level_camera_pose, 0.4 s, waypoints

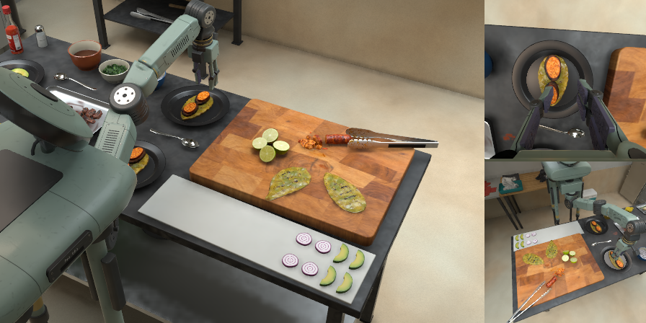R -110 1106 1669, 3 100 7, 91 0 -41, 42. Base. Camera 1228, 1 66 75, 100 -1 0
R473777667503600507591500459042 B500500500

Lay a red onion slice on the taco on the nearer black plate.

R486775631500600500597500476042
